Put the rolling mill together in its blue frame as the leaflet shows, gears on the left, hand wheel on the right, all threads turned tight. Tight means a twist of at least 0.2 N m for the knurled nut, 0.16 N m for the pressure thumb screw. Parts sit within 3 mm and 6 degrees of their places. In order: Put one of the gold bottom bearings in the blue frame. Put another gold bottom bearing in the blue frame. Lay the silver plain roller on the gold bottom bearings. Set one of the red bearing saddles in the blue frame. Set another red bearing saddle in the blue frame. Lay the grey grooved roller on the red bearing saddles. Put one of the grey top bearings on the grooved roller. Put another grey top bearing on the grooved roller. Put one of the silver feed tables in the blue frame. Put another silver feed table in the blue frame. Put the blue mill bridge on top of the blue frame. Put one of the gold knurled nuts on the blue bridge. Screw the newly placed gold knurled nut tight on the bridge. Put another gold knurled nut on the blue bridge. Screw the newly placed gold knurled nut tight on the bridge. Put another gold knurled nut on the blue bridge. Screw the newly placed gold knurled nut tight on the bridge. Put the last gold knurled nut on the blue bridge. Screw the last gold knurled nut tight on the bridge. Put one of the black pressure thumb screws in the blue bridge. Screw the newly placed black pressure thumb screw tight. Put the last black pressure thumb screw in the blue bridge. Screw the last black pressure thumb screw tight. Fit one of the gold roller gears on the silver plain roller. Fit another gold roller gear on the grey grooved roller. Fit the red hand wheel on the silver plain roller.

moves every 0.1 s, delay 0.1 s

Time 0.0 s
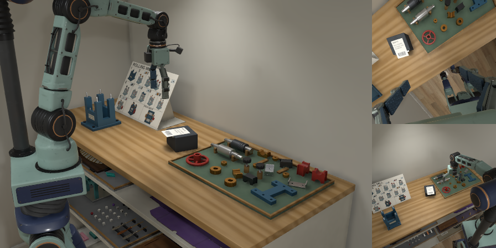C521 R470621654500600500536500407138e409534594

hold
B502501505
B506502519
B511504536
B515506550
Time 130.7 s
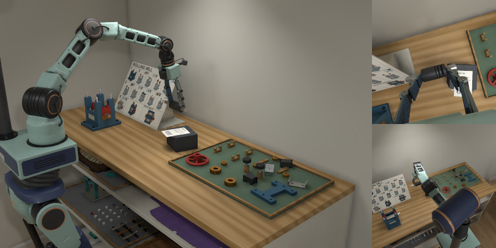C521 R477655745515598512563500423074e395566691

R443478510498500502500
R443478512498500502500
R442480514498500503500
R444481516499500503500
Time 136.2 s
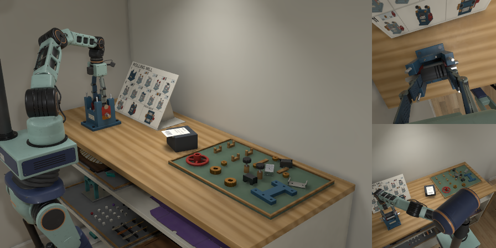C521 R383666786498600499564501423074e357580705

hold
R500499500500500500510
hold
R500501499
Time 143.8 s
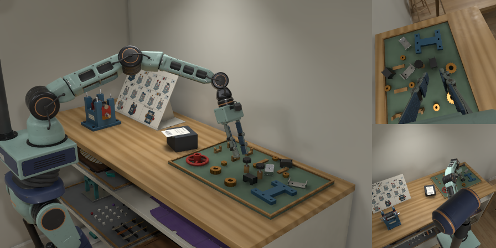C521 R548673633527591468424500435035e443590659

hold
R502506497
R505514494
R509523490
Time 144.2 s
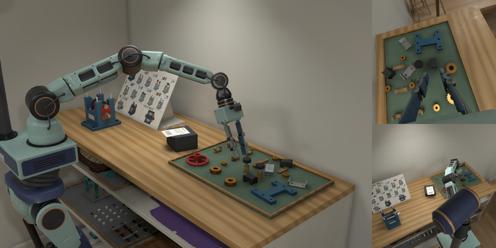C521 R548675632528591468424500435035e444592658

R510529488
R510529489
R508526490
R506519493
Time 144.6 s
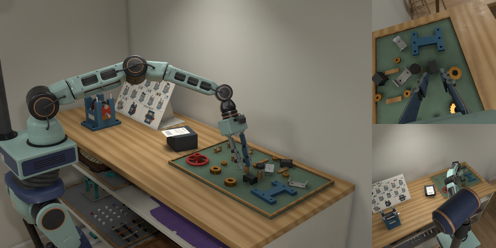C521 R553687628527591468424500435035e449602654

R504512496
R502506498
hold
hold
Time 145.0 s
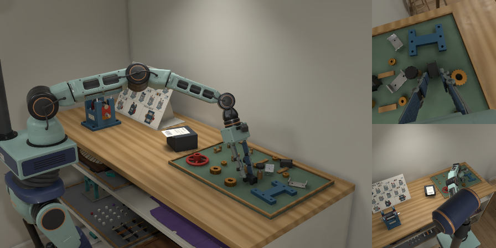C521 R554691626528591468424500435035e450605652

R500500500500500500483
hold
hold
hold
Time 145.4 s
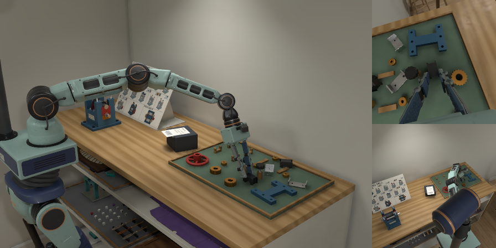C521 R554691626528591468424500435029e450605652

hold
hold
R500493501
R500483502
R499465503
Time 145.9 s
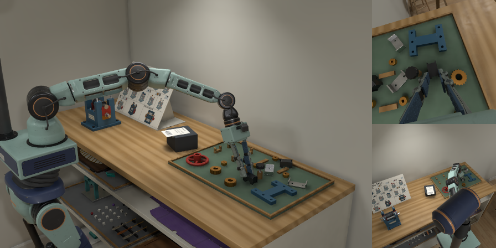C521 R554690626527591468424500435028e450605652

R495451505501499500500
R485449514501496501500e482460515
R473456525500493502500
R463470535500491502500
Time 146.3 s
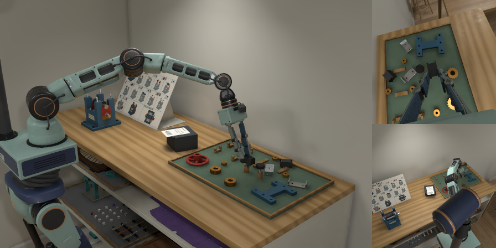C521 R548668632529591471428501430028e442586658

R456483539500491503500
R453491541501490504500
R454493542501489504500
R455493541501489503500
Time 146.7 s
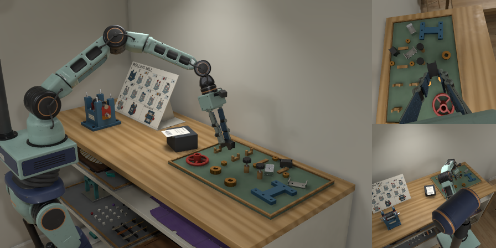C521 R528663650530593477440499420028e425568668

R455493542501489503500
R453493543501489503500
R454493542500489503500
R454493541500489502500
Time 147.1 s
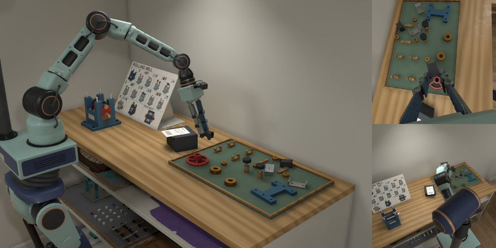C521 R508660669530594484455499411028e408556672

R455493541501489502500
R454493542501489502500
R454493542501489502500
R454493543501489502500
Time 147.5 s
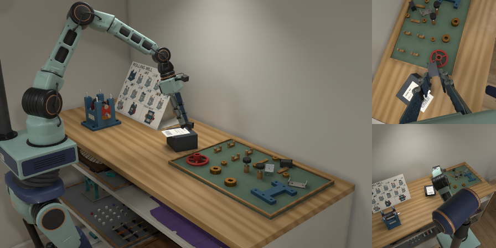C521 R487657687531595490471499404028e393548671

R455493541501489501500
R455494541501489501500
R454493542501489501500
R455493542501489500500
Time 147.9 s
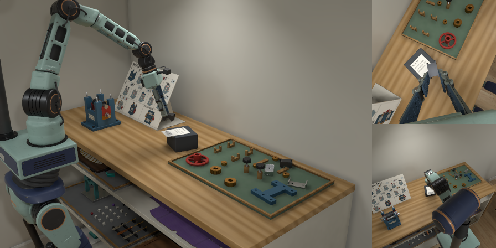C521 R467654705531595496488500401028e380543669

R455493542501489500500
R455493541501489500500e478498499
R455493542501489500500
R454493542501489500500
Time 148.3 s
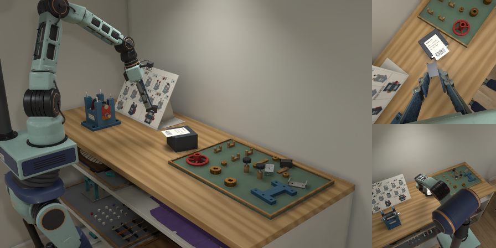C521 R447651724532595503505502400028e370542668

R454493542501488500500
R454493542501488499500
R454494542501489499500
R455494541501489499500
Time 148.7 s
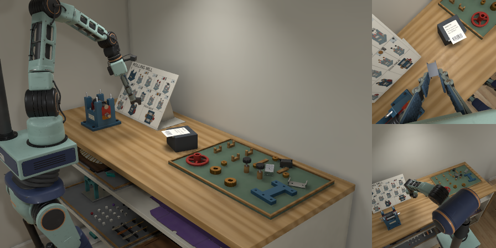C521 R429649740532594509520502402028e365542669

R455493542501489498500
R454493542501489498500
R454493542501489498500
R454493542501488498500
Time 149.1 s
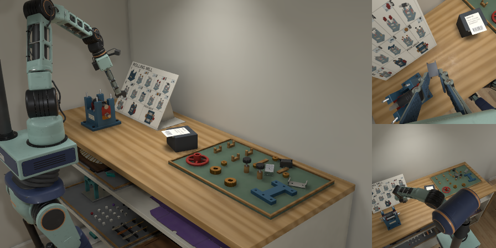C521 R406646761532593515538502408028e356546674

R455493541501488498500
R455493541501489498500e482514515
R454494541502489497500
R454496541502489497500
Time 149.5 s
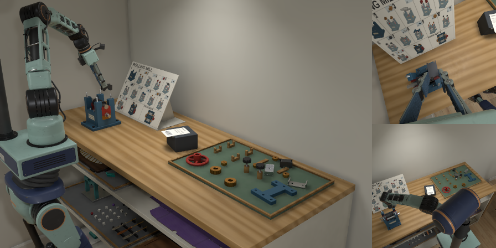C521 R386643779533592522553501415028e349552681

R458501539501490497500
R468512530501492498500
R479523520501494499500
R490523509
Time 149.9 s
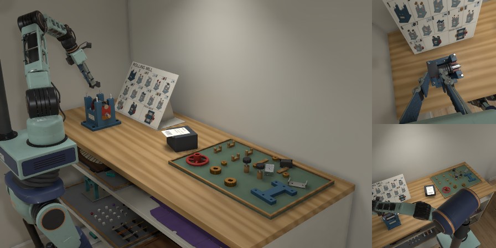C521 R371648792533591526563499422028e344562689

R497518503501499500500
R500512500
R500507499
hold
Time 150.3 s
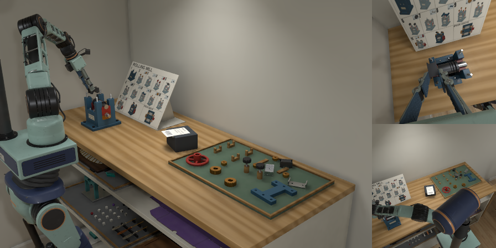C521 R370654793533591527564500423028e343563691

hold
R501499500
hold
hold
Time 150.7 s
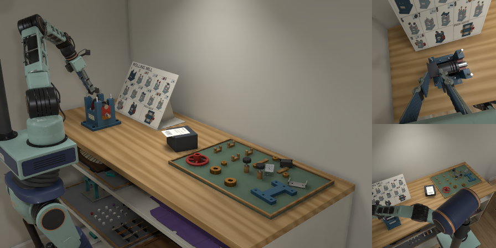C521 R370654793532591527564500423028e343564691

hold
R500503499501500500500
R500506499
R499507500
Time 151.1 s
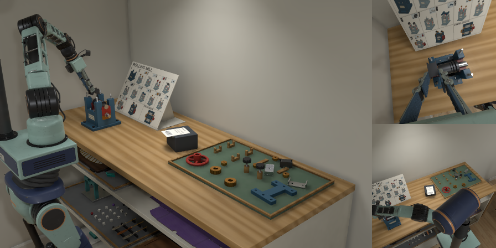C521 R371655793532590528564501423028e343564691

R499507500
R499512500
R500515500
R500520500
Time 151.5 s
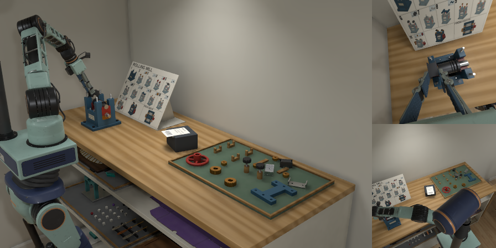C521 R370660793533590528564501423029e342565692

R500513501
R500506500
R500504500
hold
